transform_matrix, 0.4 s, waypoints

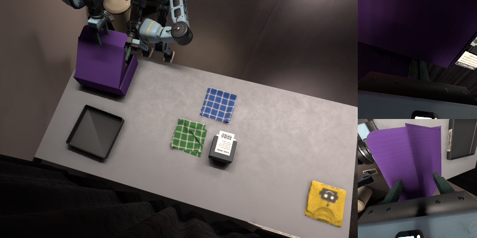R 532 7 1056, 33 1 -94, 94 0 33, 78. L 561 112 938, 100 10 0, -9 99 -14, 2. Base. Camera 1167 643 2142, -28 -12 -95, -28 96 -4
right matrix: -0.008 0.944 0.329 0.532 1.000 0.004 0.013 0.007 0.011 0.329 -0.944 1.056; gripper: 0.078
left matrix: 0.017 -0.094 0.995 0.561 -0.143 0.985 0.096 0.112 -0.990 -0.144 0.003 0.938; gripper: 0.002
base: 0.000 0.000 0.000

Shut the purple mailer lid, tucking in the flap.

right matrix: -0.007 0.961 0.276 0.532 1.000 0.005 0.008 0.007 0.006 0.276 -0.961 1.042; gripper: 0.079
left matrix: -0.004 -0.104 0.995 0.562 -0.145 0.984 0.102 0.113 -0.989 -0.144 -0.019 0.939; gripper: 0.001
